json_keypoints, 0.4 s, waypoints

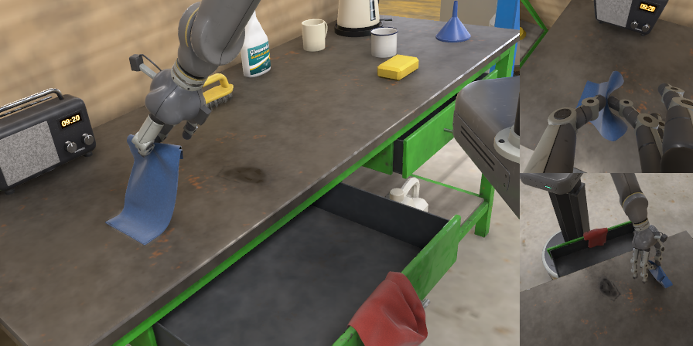R 329 680 1041, 29 55 -79, 88 -47 0, 1, tips 0 -13 177, 30 96 176, 0 11 179, -30 95 176. Camera -598 470 1491, 86 1 -50, -5 -99 -10
{"arm": {"points": [293.8, 614.3, 1135.6, 319.6, 684.5, 1041.2, 337.8, 674.9, 1041.3], "thumb": [0.0, -12.7, 176.8], "index": [30.3, 95.8, 175.9], "middle": [0.0, 11.2, 178.6], "ring": [-30.3, 94.9, 176.2]}}

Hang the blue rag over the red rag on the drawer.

{"arm": {"points": [286.7, 538.4, 1187.5, 297.6, 622.3, 1101.9, 317.0, 617.5, 1102.0], "thumb": [0.0, 10.4, 164.7], "index": [30.3, 95.3, 176.1], "middle": [0.0, -22.0, 160.4], "ring": [-30.3, 94.6, 176.3]}}
